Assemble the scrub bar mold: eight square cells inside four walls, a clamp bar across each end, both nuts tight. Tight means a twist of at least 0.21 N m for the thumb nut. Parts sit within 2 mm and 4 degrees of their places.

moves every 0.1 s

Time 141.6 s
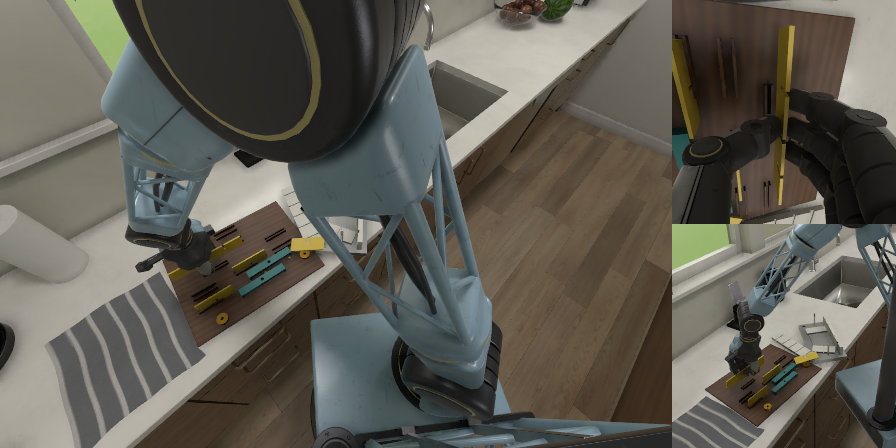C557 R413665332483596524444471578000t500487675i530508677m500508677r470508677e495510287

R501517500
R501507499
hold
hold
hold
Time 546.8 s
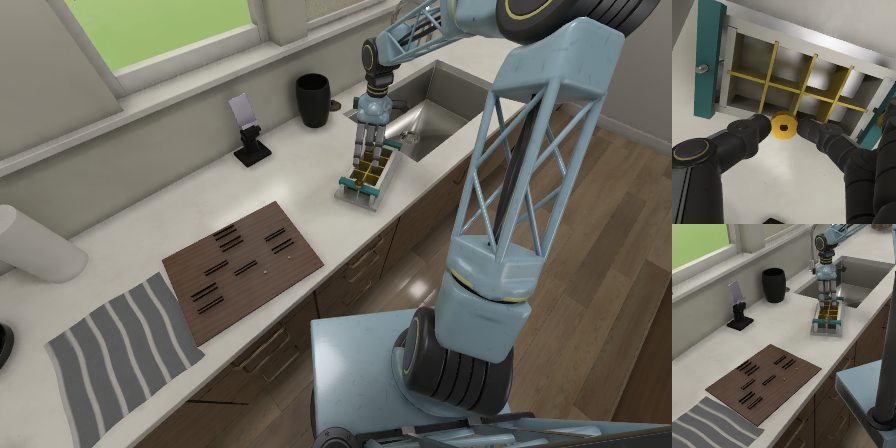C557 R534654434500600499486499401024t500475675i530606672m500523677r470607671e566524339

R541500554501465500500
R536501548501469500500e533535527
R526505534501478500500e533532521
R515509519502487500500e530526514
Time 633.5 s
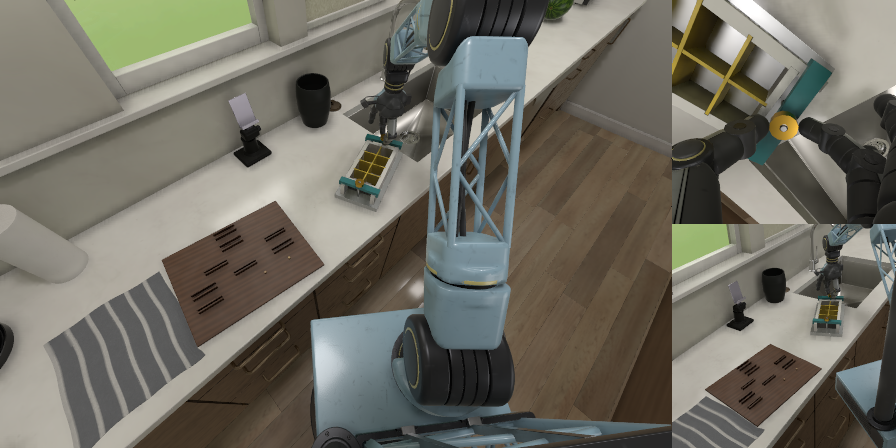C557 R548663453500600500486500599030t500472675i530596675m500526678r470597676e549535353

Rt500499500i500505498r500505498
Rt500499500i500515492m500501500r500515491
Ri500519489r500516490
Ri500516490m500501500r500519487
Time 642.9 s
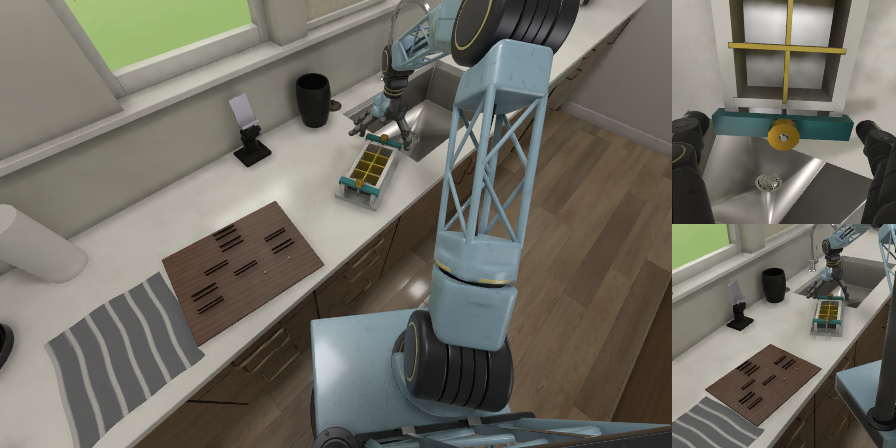C557 R548667453500600500410500543152t500411676i530619662m500587678r470624658e560538355

R500481500i500505496r500501499
R500479500i500503497
R500483500
R501490500
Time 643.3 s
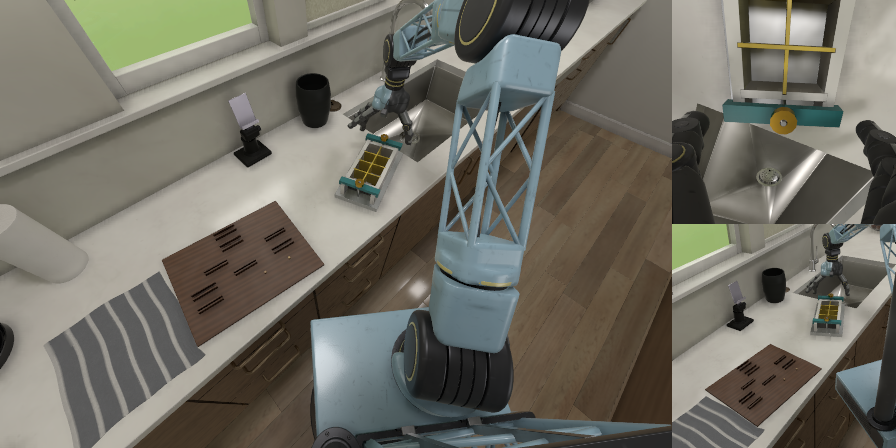C557 R548660453500600500410500543152t500411676i530624658m500587678r470625657e560535352

hold
hold
hold
Rt500501500m500498500
R500500500500501500500t500505500m500495500
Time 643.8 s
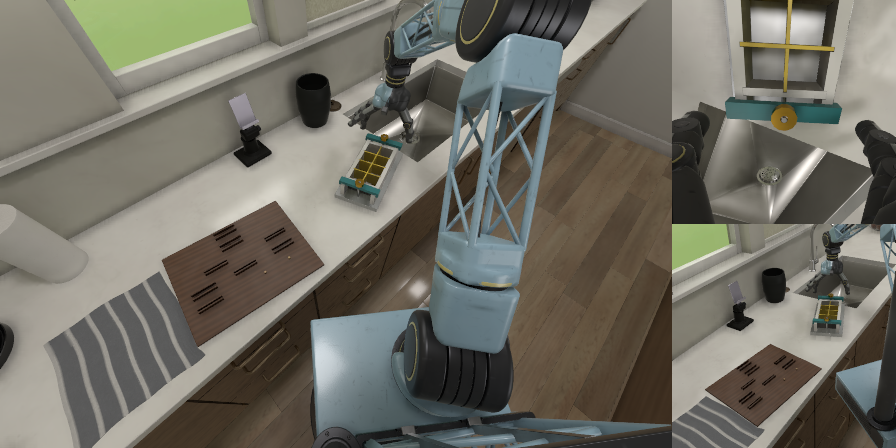C557 R548659453500600500410500543151t500411676i530624657m500586678r470625657e560535352

R500500500500504500500t500508500m500492500
R500500500500507500500t500511500m500490500
R500499499500509500500t500510500m500489500
R499499499500510500500t500508500m500489500
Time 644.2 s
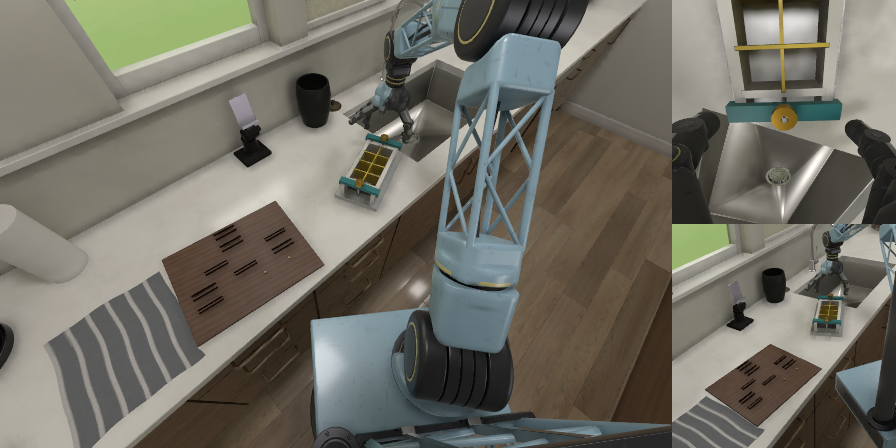C557 R548658453500600500414500552127t500423677i530624657m500573678r470625657e559534352

R499500500500511500500t500506500m500489500
R500500500500512500500t500505500m500489500
R500500500500512500500t500506499m500489500
R501499500500512500500t500507499m500489500
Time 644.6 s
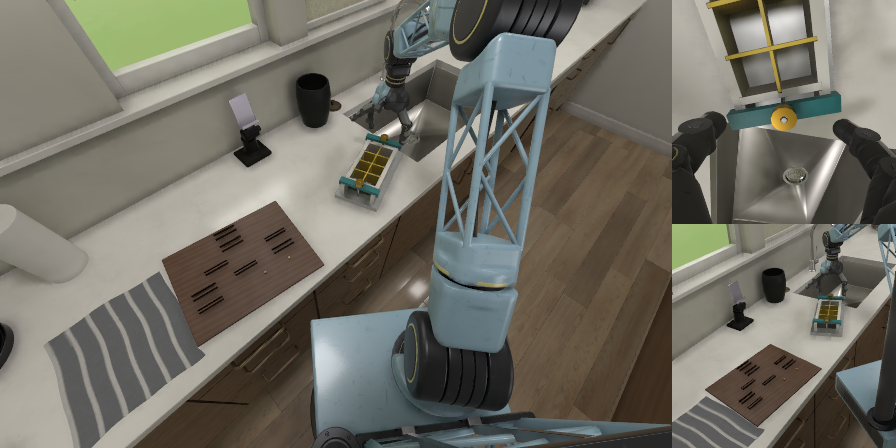C557 R548658453500600500424500565108t500429676i530624657m500560678r470625657e557534352

R500500500500511500500t500508499m500489500
R500500500500511500500t500509500m500488500
R500500499500512500500t500509500m500488500
R500499500500512500500t500509500m500488500
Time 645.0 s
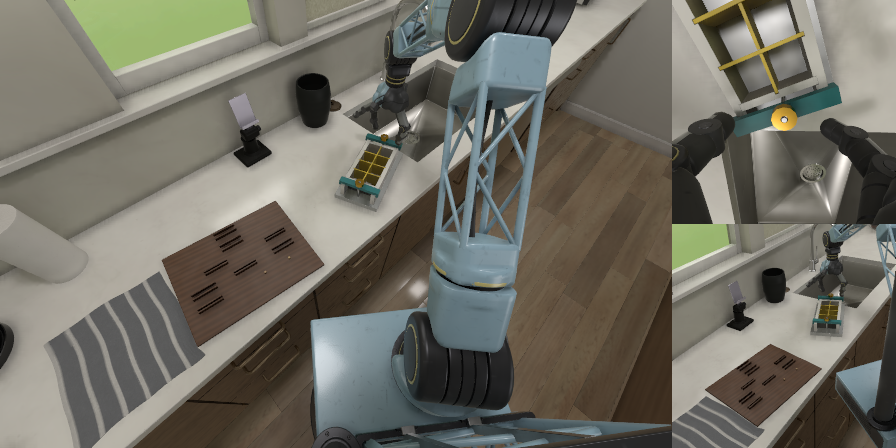C557 R548658453500600500436500577085t500438676i530624657m500547678r470625657e555534352

R500500500500512500500t500509500m500488500
R500500500500511500500t500509500m500488500
R500500499500511500500t500509500m500488500
R499499500500512500500t500510500m500494500
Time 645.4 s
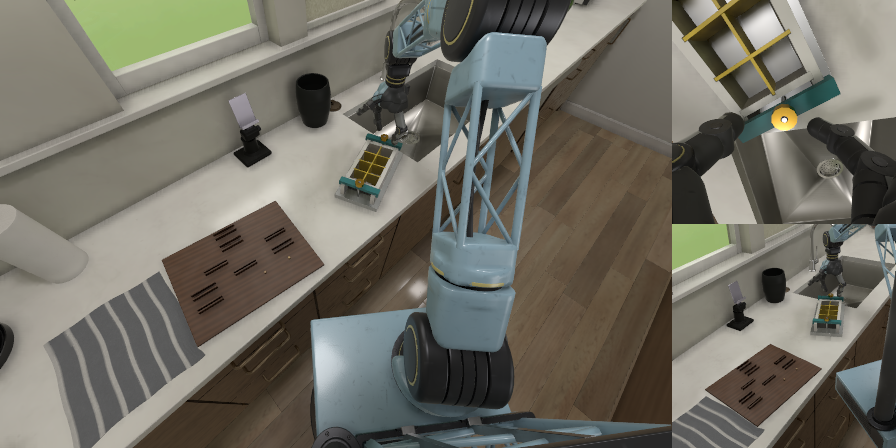C557 R548658453500600500450500586062t500448676i530624657m500533678r470625657e554533351

R500499500500512500500t500511500m500494500
R500500500500512500500t500512500
R500500499500511500500t500512500
R499500500500511500500t500512500
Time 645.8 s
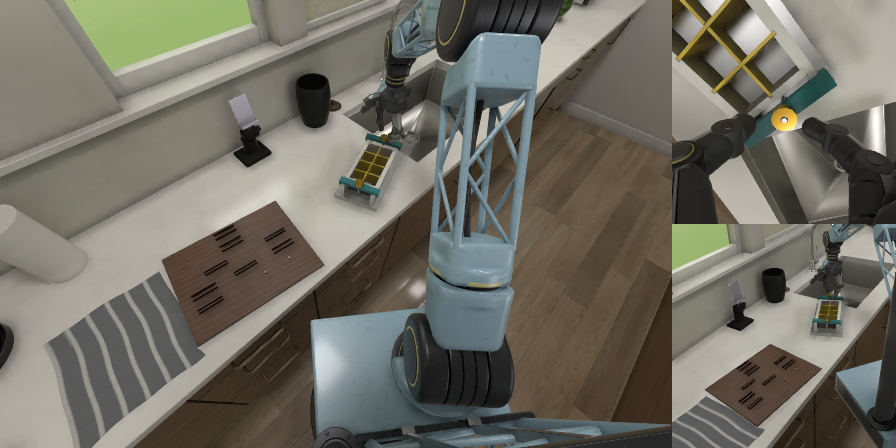C557 R548658453500600500465500594045t500461676i530624657m500529678r470625657e552533351

R500499500500511500500t500503500m500495499
R501500500500512500500t500510497i500496504m500482494r500495504
R501500500500512500500t500502500i500501500m500500499r500501500
R500500500500511500500t500502500m500503501
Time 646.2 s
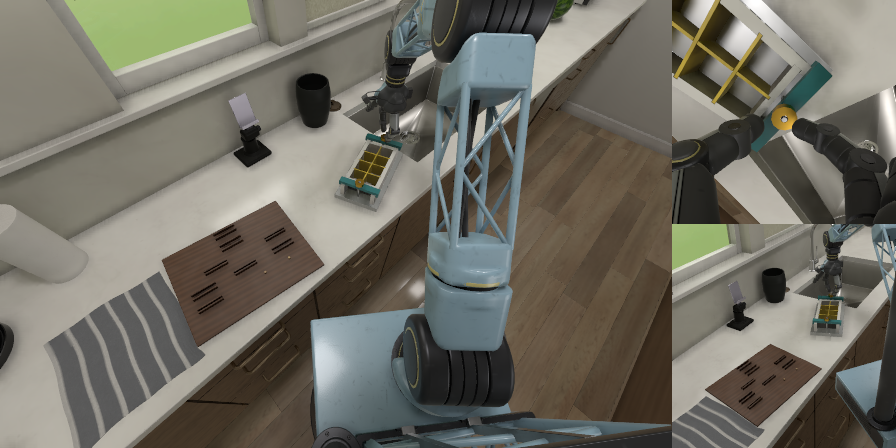C557 R548658453500600500481500598030t500468675i530624658m500521676r470623658e550533351

R499499500500510500500t500502501m500510503
R499499499500508500500r500501499
R500499499500505500500
R501500500
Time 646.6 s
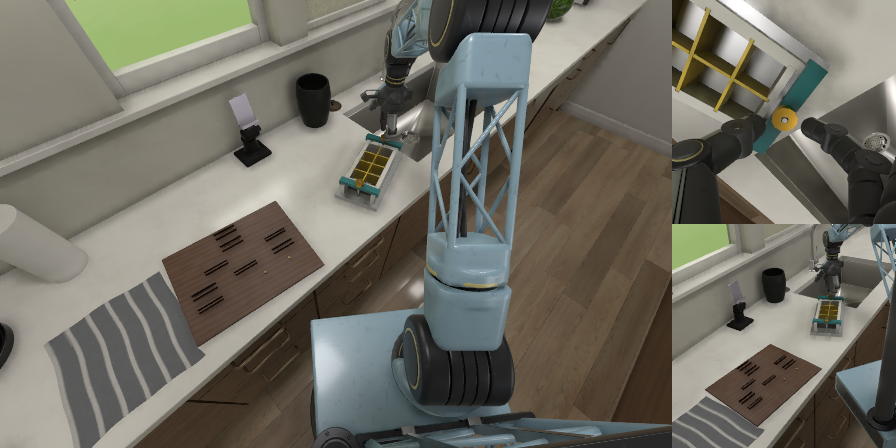C557 R548658453500600500491500600035t500469676i530624658m500528678r470625657e548533351

R501500500500501500500
hold
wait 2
R500502500
R500505500
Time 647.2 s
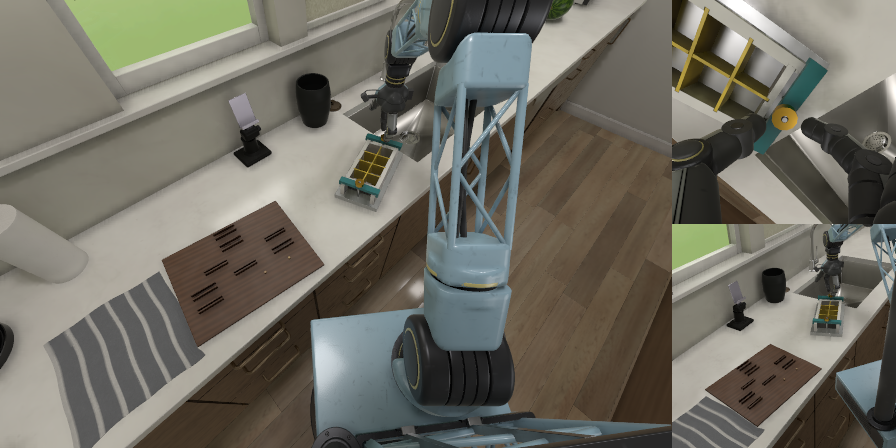C557 R548658453500600500492500600035t500469676i530624658m500528678r470625657e548533351

R500509500
R500511500
R500510500
R500507501
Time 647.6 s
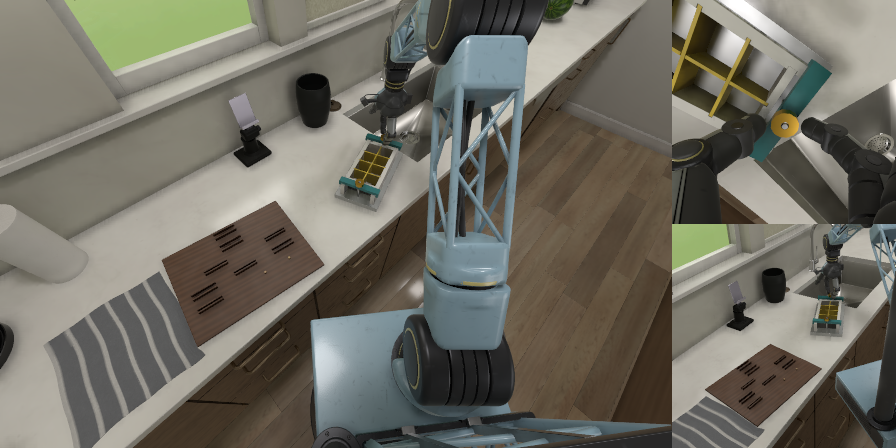C557 R548662453500600500491500600035t500469676i530624658m500528678r470625657e548534353

hold
R500501500
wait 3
Rt500503500m500497500
Rt500507500m500493500
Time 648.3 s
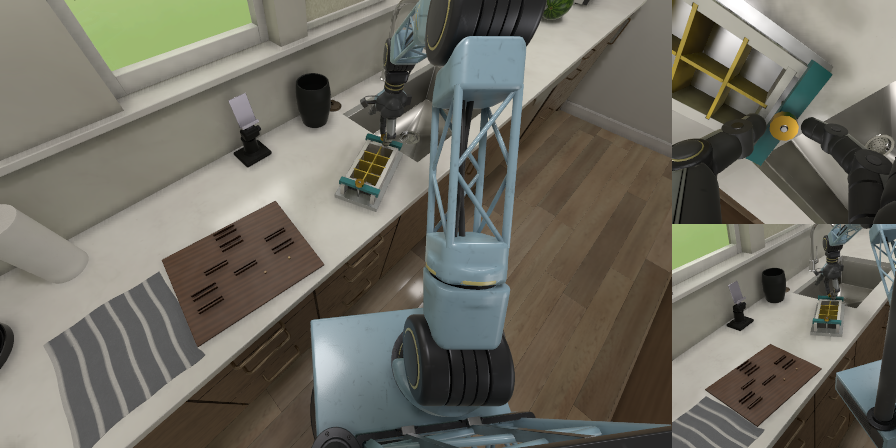C557 R548663453500600500491500600035t500470676i530624658m500528678r470625657e548535353

R500500500500501500500t500510500m500490500
Rt500504499i500500499m500495498r500499501
R500500500500501500500t500511496i500498502m500481493r500495504
R500500500500502500500t500521490i500495505m500467483r500493506
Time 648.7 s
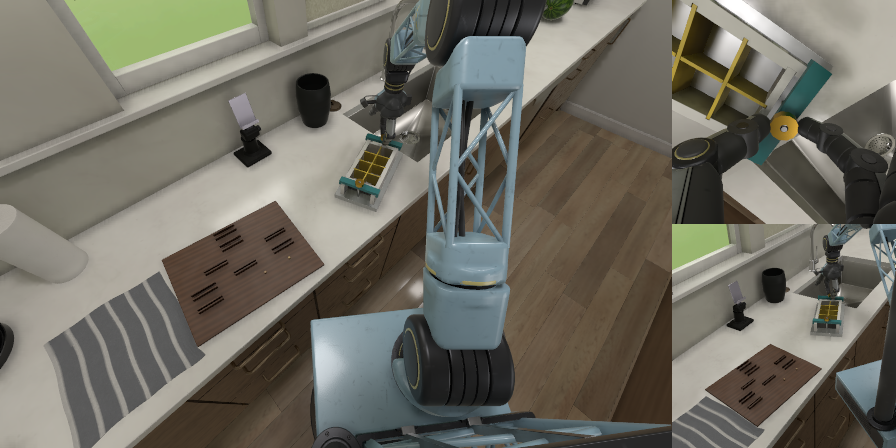C557 R548663453500600500493500600025t500475676i530621660m500523678r470624658e548535353

R500500500500503500500t500527487i500493506m500459478r500492506
R500499500500504500500i500491507r500492506
R499499500500509500500t500527488i500492506m500459479r500492506
R499499500500514500500i500493505r500492505
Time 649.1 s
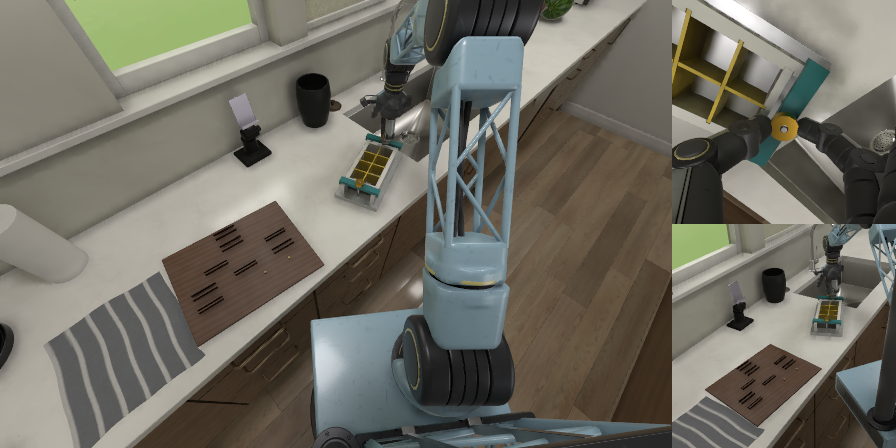C557 R548663453500600500500500600022t500476675i530613667m500522677r470614665e547535353

R500499500500516500500i500495504r500492505
R500499500499516500500i500495503r500492505
R500499500499516500500i500497502r500492505
R500499500500516500500i500499500r500492504
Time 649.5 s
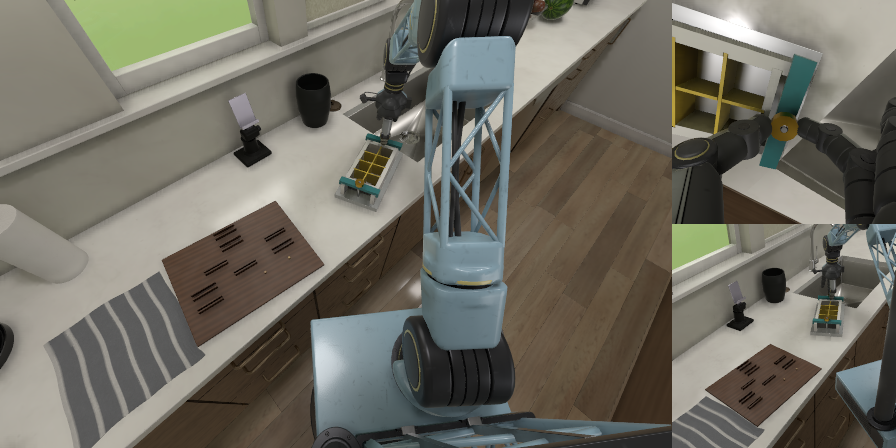C557 R548663453500600500522500597022t500476675i530604673m500522677r470605671e545535353

R499499500500516500500r500492504
R500499500500516500500r500493504
R500499500500516500500
R500499499500516500500
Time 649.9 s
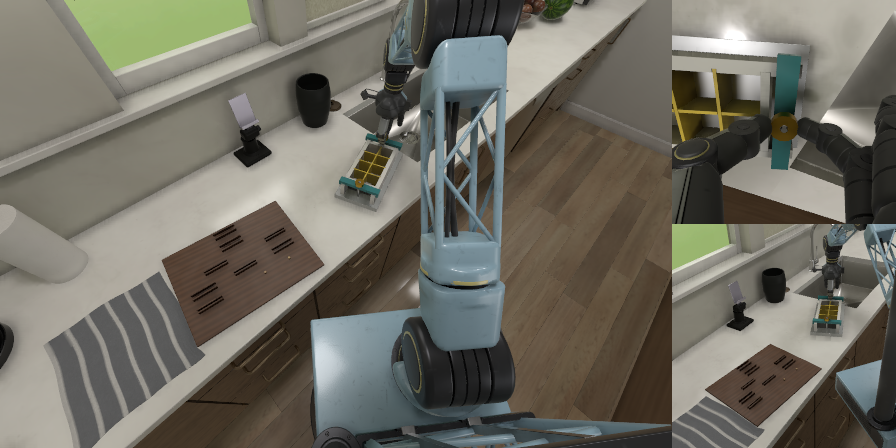C557 R548663453500600500544500590022t500476675i530602674m500522677r470597675e542535353

R500499500500517500500
R499499500499517500500
R499499499500516500500
R499499500500516501500
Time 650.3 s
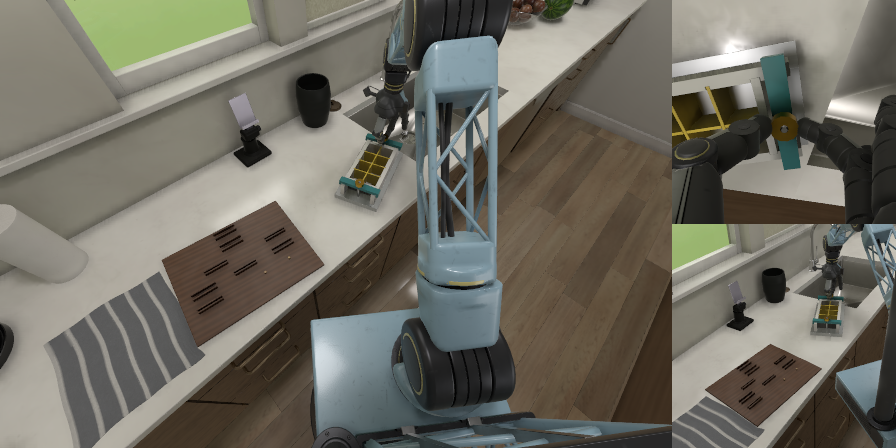C557 R548663453500600500564500577022t500477675i530602674m500522677r470595676e539535353

R500499499500516500500
R500499500499515500500
R499499499500510500500
hold
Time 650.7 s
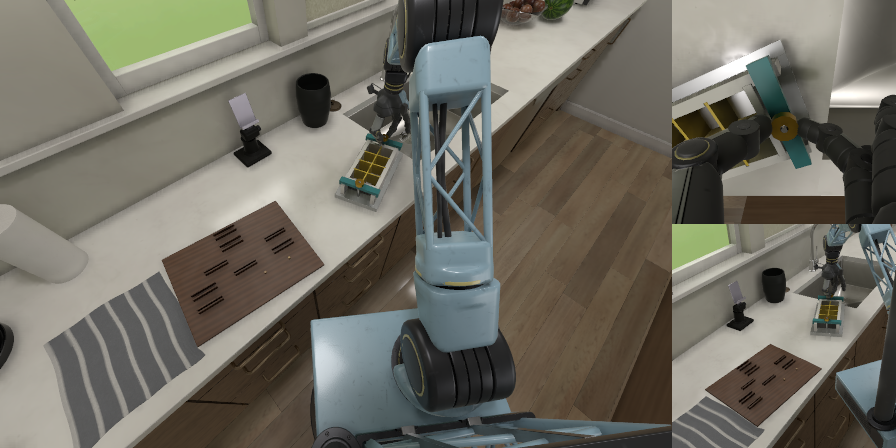C557 R548663453500600500578500563022t500477675i530601674m500522677r470595676e537536353

hold
hold
R500499500499499500500t500514495i500503498m500477491
R500499500499498500500t500499500i500501500m500499500
R500499500500497501500m500501500
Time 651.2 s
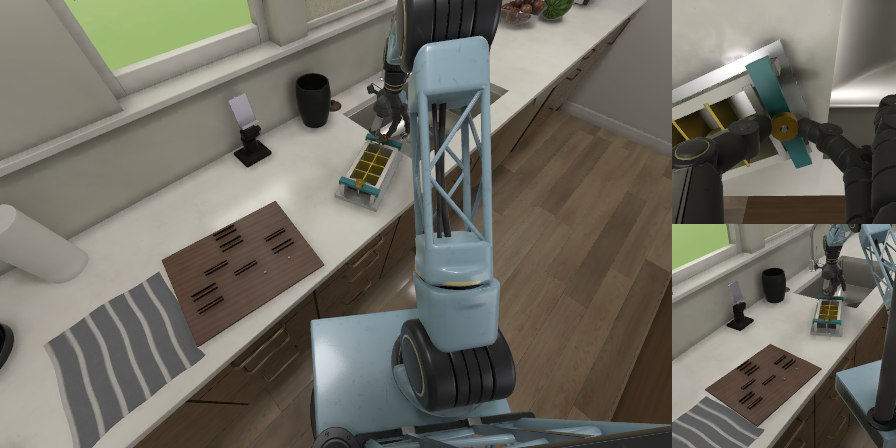C557 R548663453501600500577500563024t500476675i530600675m500523678r470595676e537536353

R500499499500495501500
R500500499500488500500t500500499
R500500500500479500500t500499500m500500499r500502499
R500500500500467500500t500496500i500504498m500502500r500505497
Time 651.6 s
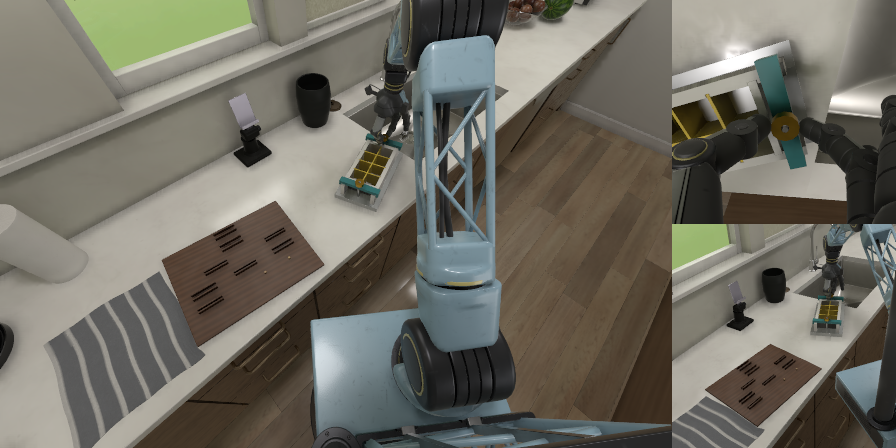C557 R548663453500600500566500575028t500474675i530602674m500525678r470595676e539535353

R500499500500457500500t500496500
R500499500500452500500m500502500r500504498
R500499500500451500500t500498500i500508495r500511494
R501500500500463500500i500507495r500514491
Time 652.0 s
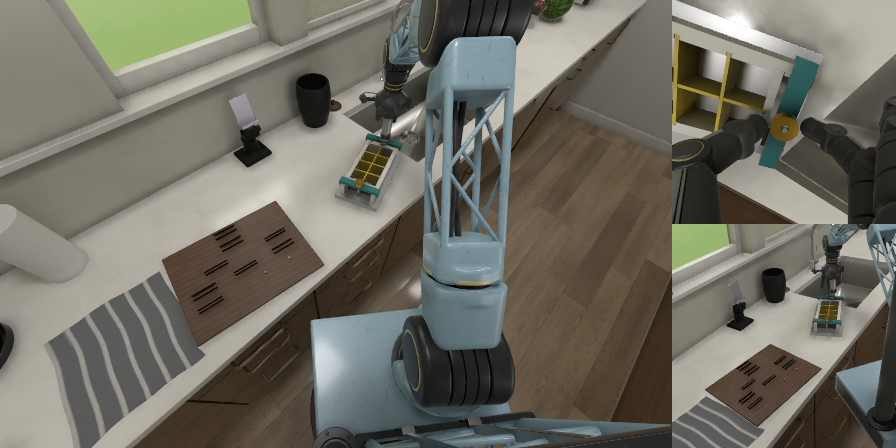C557 R548663453500600500508500600033t500471675i530605672m500527678r470602673e546535353

R501500500501481500500t500499501i500514490r500516490
Ri500510493r500514490
Ri500516487r500511491
Ri500510492r500507494
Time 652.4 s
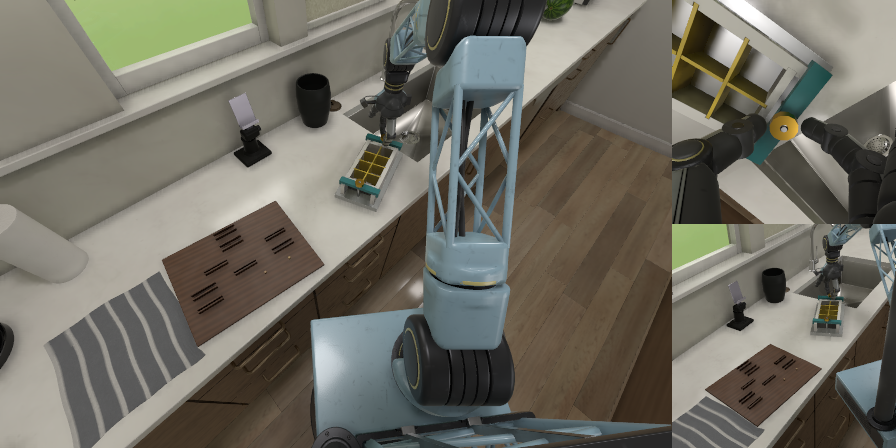C557 R548663453500600501491499600035t500470676i530617664m500528678r470620661e548535353

R500500500t500502500i500507493m500499500r500505496
Rt500505500i500503497m500495500
R500500500499501500500t500509500m500492500
Rt500505500m500491500
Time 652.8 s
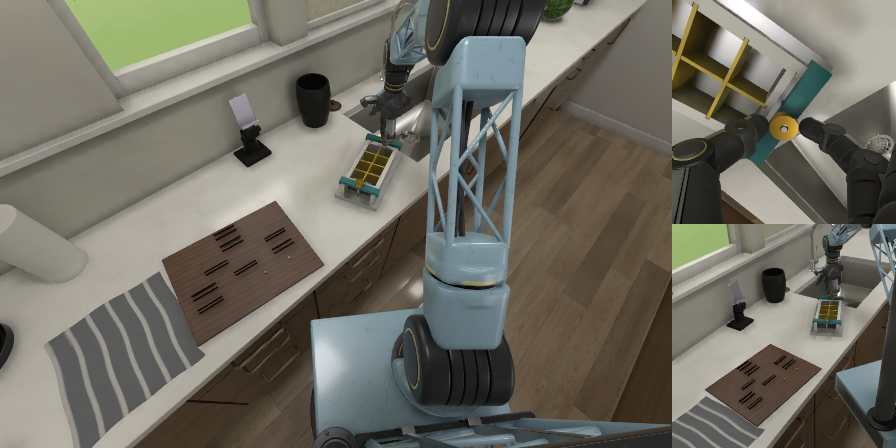C557 R548663453500600500492500600028t500473676i530621660m500524678r470625657e548535353

R500500500500501500500t500502500m500501500
Rt500510496i500502498m500484494r500497503
R500500500500502500500t500521491i500498501m500468485r500493506
R500500500500503500500t500528486i500494504m500458477r500493506
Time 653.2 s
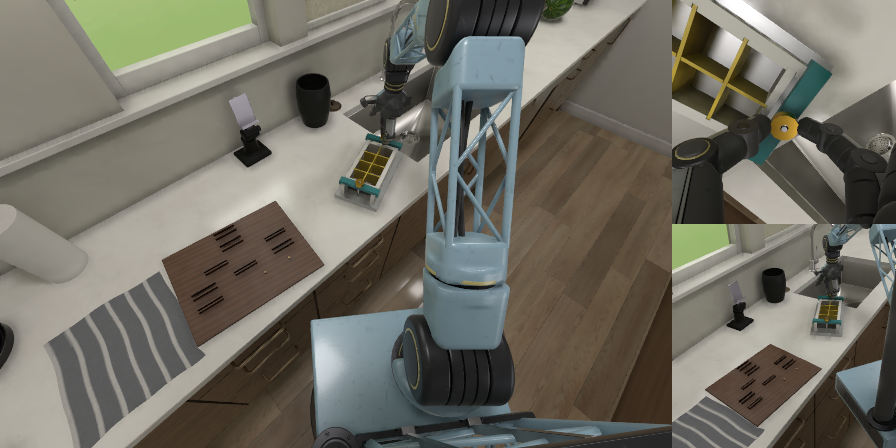C557 R548663453500600500493500600023t500476676i530619662m500522677r470622659e548535353

R500500500500505500500t500527487i500493505m500459478r500492506
R500499500500510500500t500528487i500495504m500459478r500492506
R500499500500514500500i500498501r500492506
R500499500500516500500t500527488r500492505
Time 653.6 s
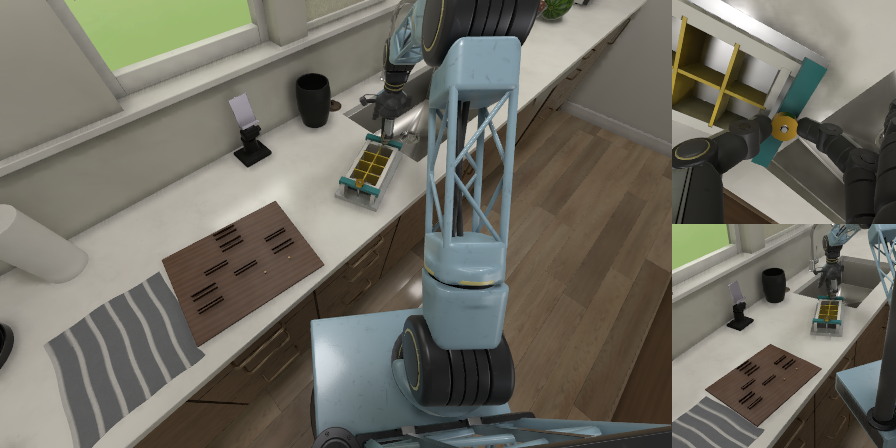C557 R548663453500600500506500600022t500477675i530608670m500522677r470613667e546535353

R500499500500516500500r500492505
R500499500500516500500i500502498r500492505
R500499500500516500500r500492505
R500499500500516500500
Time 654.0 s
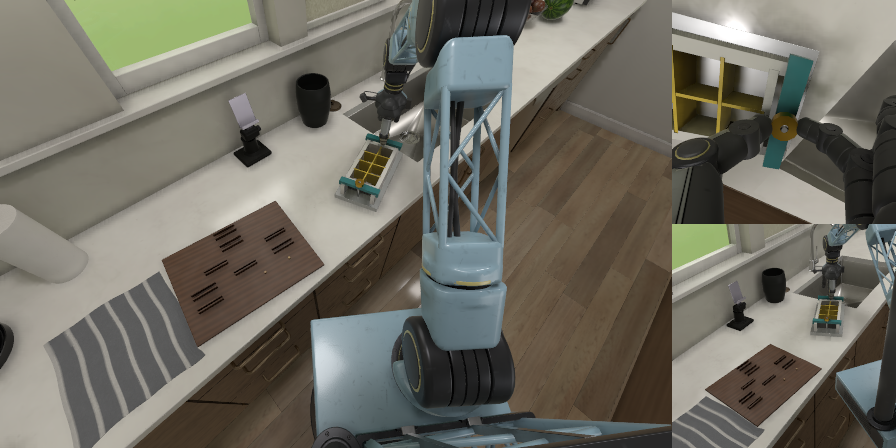C557 R548663453500600500528499596022t500477675i530602674m500522677r470604673e544535353

R500499500499517500500
R500499500499516500500
R500499500500516500500
R500499500500516500500
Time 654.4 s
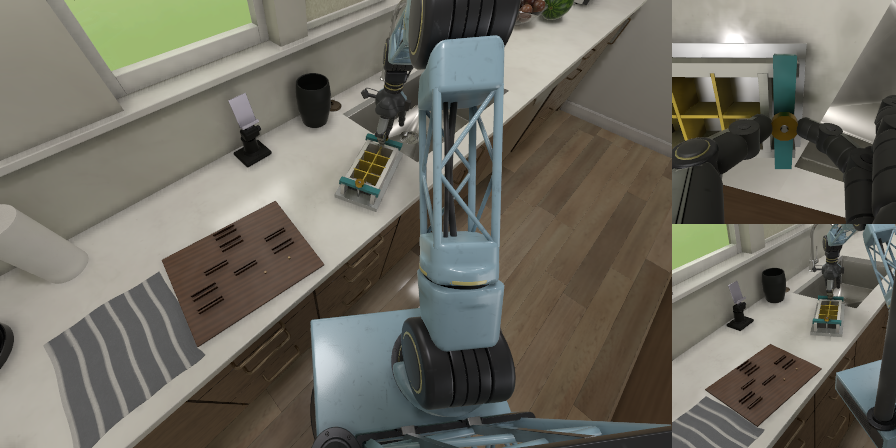C557 R548663453500600500550500587022t500477675i530602674m500522677r470600675e541535353

R500499500500516500500
R500500500500516500500
R500499499500516501500
R500499500500517501500
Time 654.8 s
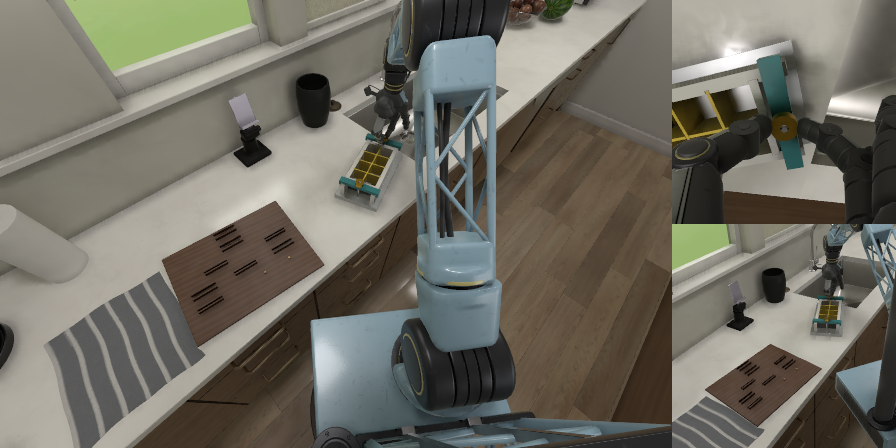C557 R548663453500600500568500573022t500477675i530602674m500522677r470600675e539535353

R500500500500515500500
R500499499500509500500
hold
hold
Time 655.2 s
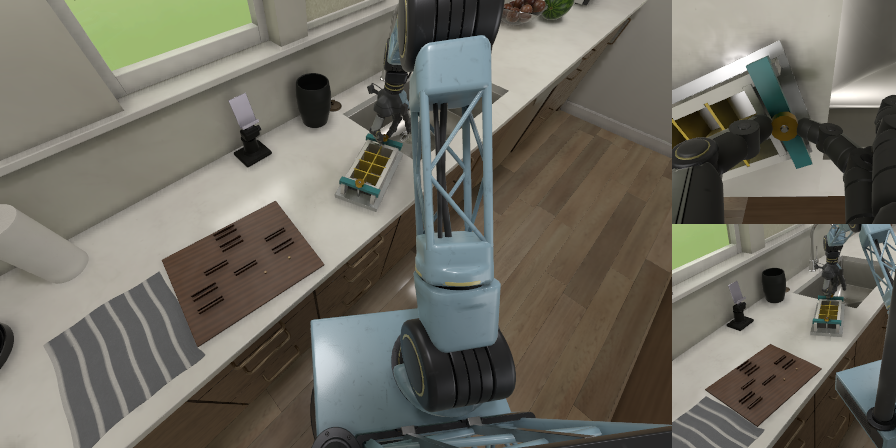C557 R548663453500600501578500563022t500477675i530602674m500522677r470600675e537535353

hold
Rt500526489i500506497m500460480
R500499500499498500500t500513495i500503498m500479492
R500499500499495500500t500499500i500499500m500499500
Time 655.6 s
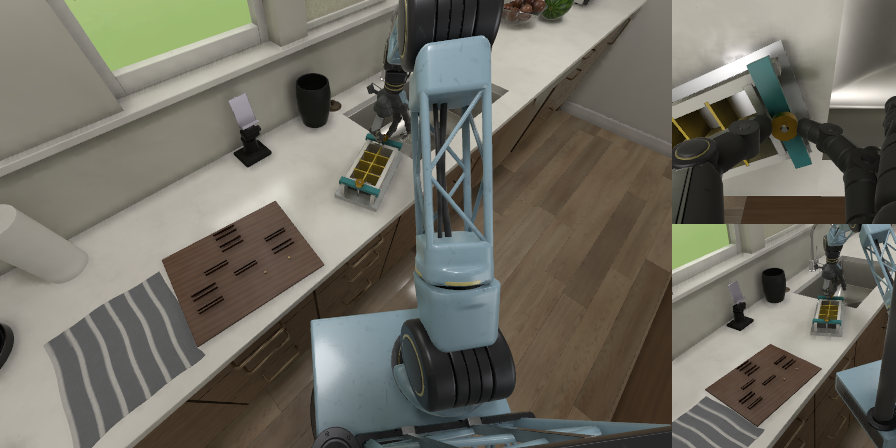C557 R548663453500600500576500564023t500476675i530605672m500522677r470600675e537536353

R500500500500488500500i500496502m500501500
R500500499500479500500i500495503
R500500499500466500500t500500499i500497502
R500499500500456500500t500498500i500500501m500501500r500503498
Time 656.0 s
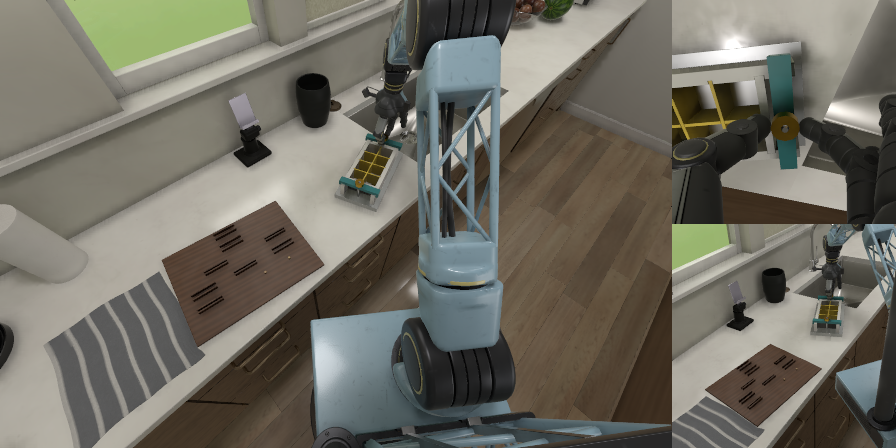C557 R548663453500600500549500587028t500474675i530600675m500525678r470600675e540535353

R500499500500451500500t500496500i500503498m500502500r500505497
R500499500500450500500t500496500i500505497
R500500500500462500500t500498500i500505497
R501500500500481501500t500499500i500509495r500507496
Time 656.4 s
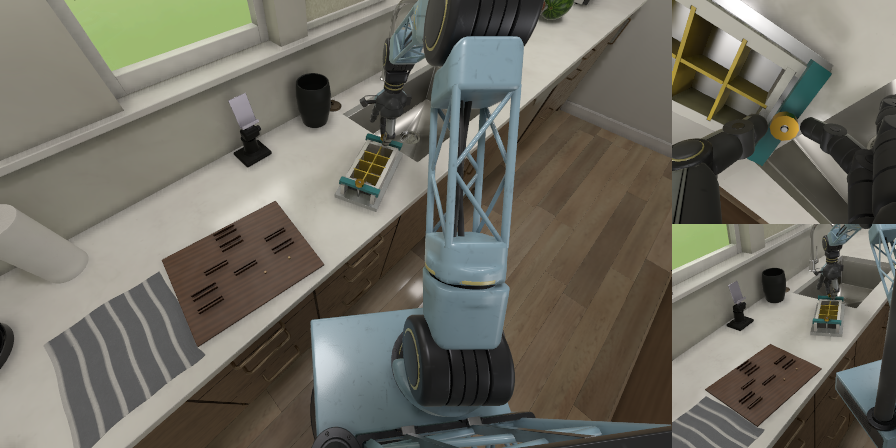C557 R548663453501600500491500600033t500471675i530603674m500527678r470604672e548535353

R500500500t500499500i500514491r500513491
R500500500500500500500i500516488m500501500r500514490
Rt500499501i500513490r500511491
R500499500t500501501i500514489m500498500r500510492
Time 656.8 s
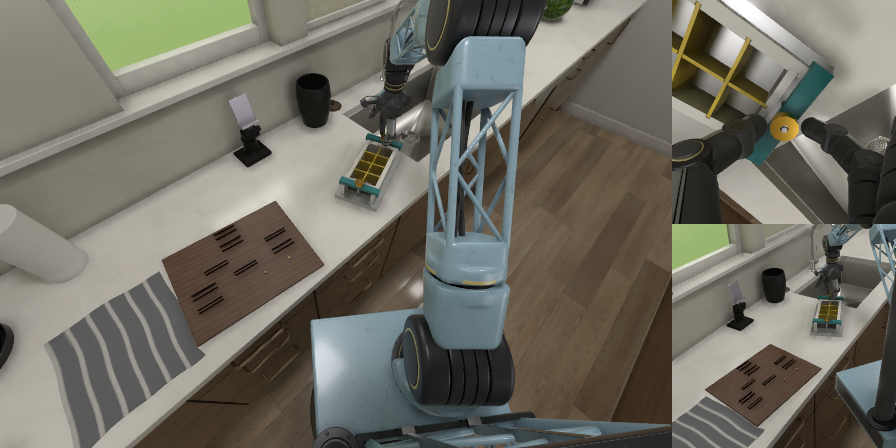C557 R548663453500600500490500599034t500470676i530615665m500528678r470619662e548535353

Rt500504501m500494500r500507494
Rt500508500m500491500
R500500500500501500500t500505500m500495500
Rt500502500m500501500
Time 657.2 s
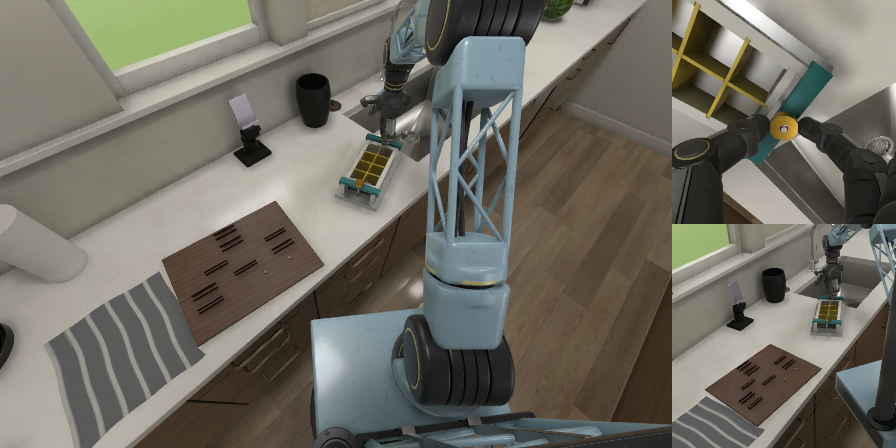C557 R548663453500600500490500600026t500474676i530623659m500524679r470622660e548535353

R500500500500502500500t500511496i500500499m500482493r500501499
R500500500500503500500t500522491i500496503m500466484r500498502
R500500500500506500500t500529486i500493506m500456476r500494505
R500500500500508500500i500493505m500458478r500492506
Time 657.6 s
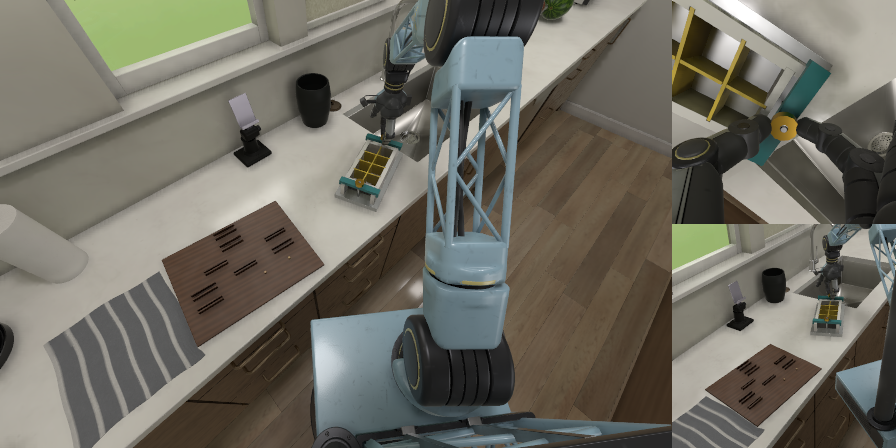C557 R548663453500600500496500600022t500476675i530615665m500522677r470618663e548535353

R500500500500510500500t500528487i500495504m500458478r500492506
R500499500500511500500i500495503r500494504
R500499500500511500500i500493504r500498502
R500499500500510500500
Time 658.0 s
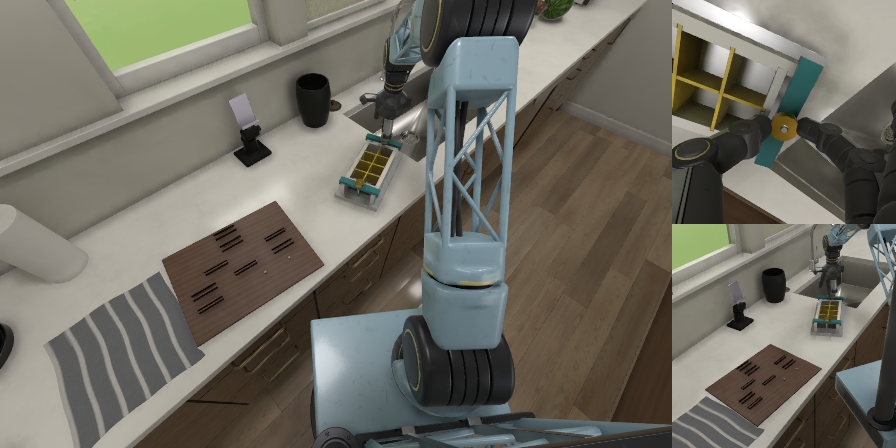C557 R548663453500600500511500599022t500476675i530607670m500522677r470607671e546535353

R500499500500510500500i500493504r500501499
R500499500500510500500i500493504
R500499500500510500500i500493504r500497502
R500499500500510500500r500496502
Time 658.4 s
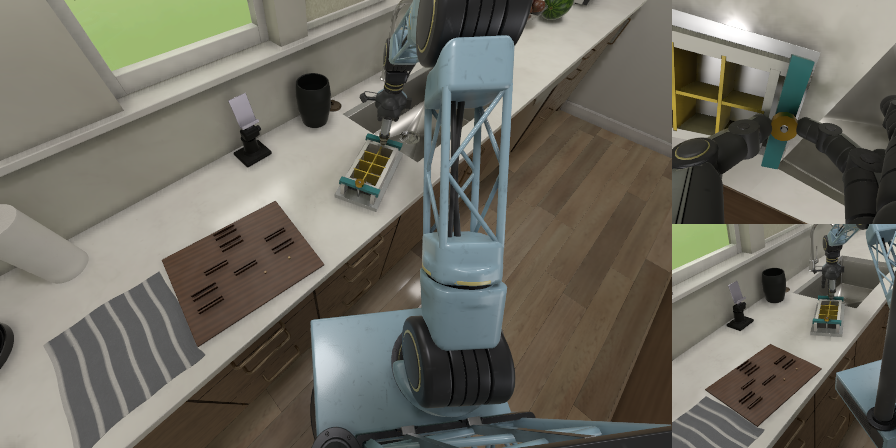C557 R548663453500600500525500597022t500476675i530600674m500522677r470607671e544535353

R500499500500511500500
R500499500499511500500i500498501
R500499500499511500500r500496502
R500500500500510500500
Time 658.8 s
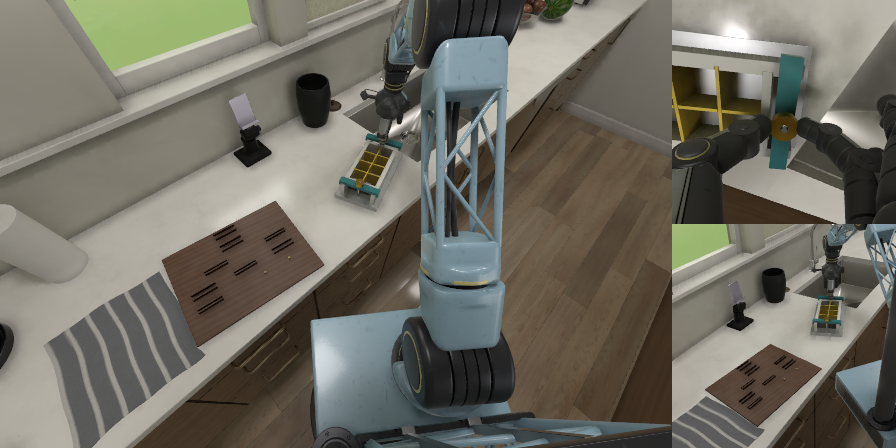C557 R548663453500600500539500592022t500476675i530598675m500522677r470602673e543535353

R500499500500510500500i500498500r500495502
R500499500500510500500
R500500500500508500500i500498500m500458477r500496501
R500499499500505500500i500498501r500496502
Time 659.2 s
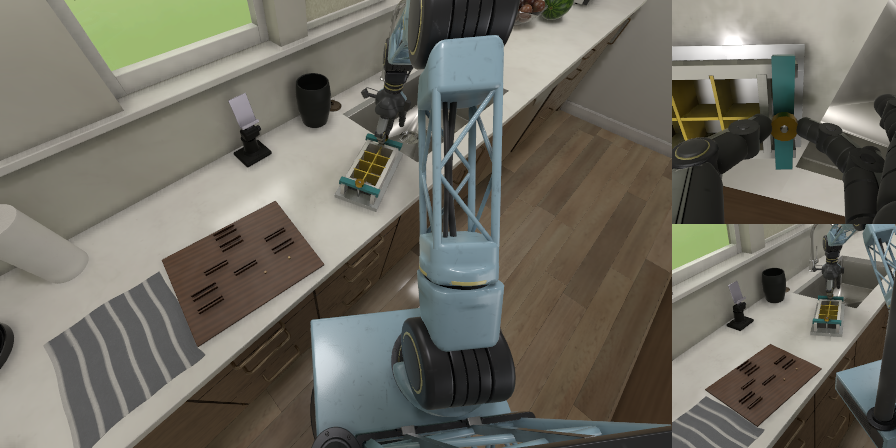C557 R548663453500600501550499587022t500476675i530596676m500522677r470597675e541535353

R500500500500504500500
R500500500500500500500
hold
hold
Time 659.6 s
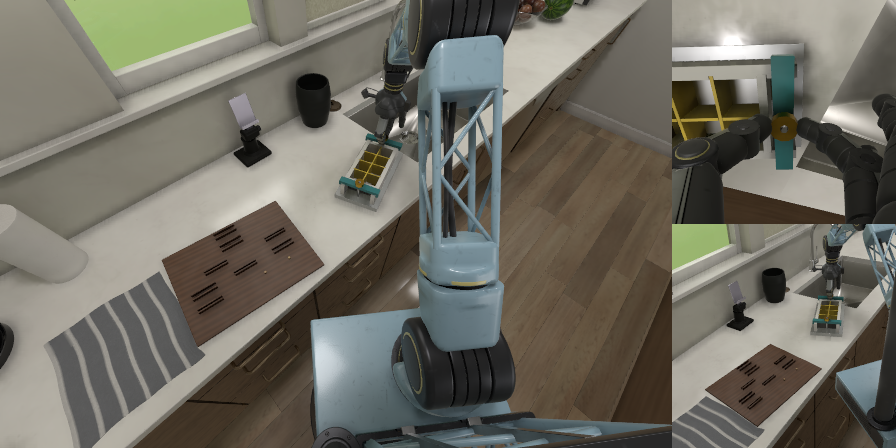C557 R548663453501600501550499587022t500476675i530594677m500522677r470594677e541535353

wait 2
R500500500500502500500
R500500500500507500500
R500500500500512500500
R500500500500510500500
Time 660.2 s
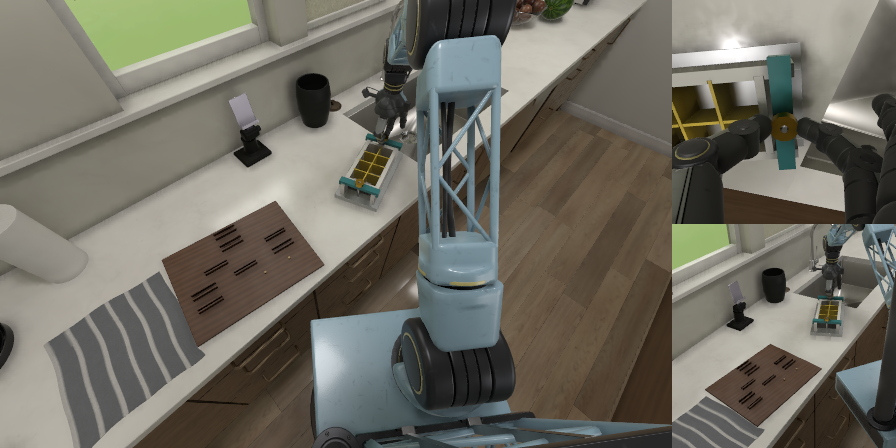C557 R548663453501600501556499583022t500476675i530594677m500522677r470594677e540535353

hold
hold
R500500500499508500500
R500500500499514500500
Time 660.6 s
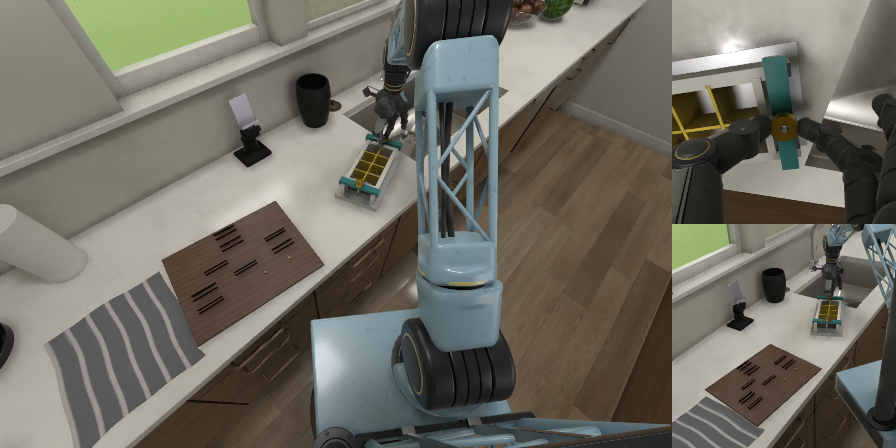C557 R548663453501600501562499579022t500476675i530594677m500522677r470594677e539535353

R500500500500511500500
hold
hold
R501500499499504500500
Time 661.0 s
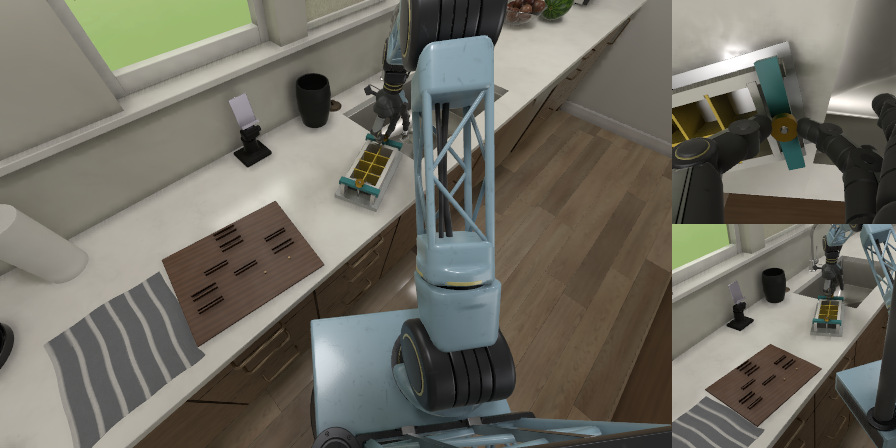C557 R548663453501600501569499573022t500476675i530594677m500522677r470594677e538535353

R501500499499506500500
R500500499500505500500
hold
hold
